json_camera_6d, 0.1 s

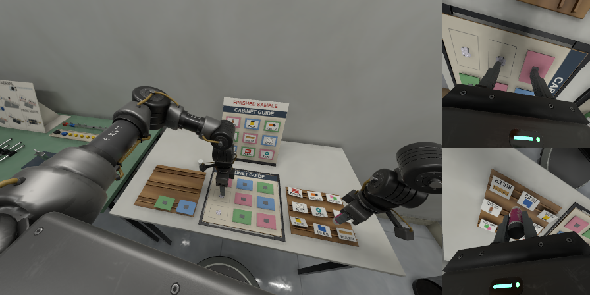R 417 238 509, 0 68 73, -87 35 -33, 25. L 13 176 680, 2 76 65, 18 -64 75, 63. Base. Head 16 47. Camera 639, 0 -68 -73
{"right": {"position": [0.417, 0.238, 0.509], "rotation": [0.485, 0.638, -0.598, -0.875, 0.353, -0.332], "gripper": 0.025}, "left": {"position": [0.013, 0.176, 0.680], "rotation": [-0.983, -0.100, 0.154, 0.182, -0.639, 0.747], "gripper": 0.063}, "base": [0.000, 0.000, 0.000], "head": [0.281, 0.819]}

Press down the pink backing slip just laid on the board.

{"right": {"position": [0.417, 0.237, 0.510], "rotation": [0.485, 0.637, -0.599, -0.875, 0.353, -0.332], "gripper": 0.000}, "left": {"position": [0.004, 0.165, 0.664], "rotation": [-0.983, -0.099, 0.156, 0.183, -0.628, 0.756], "gripper": 0.063}, "base": [0.000, 0.000, 0.000], "head": [0.282, 0.819]}
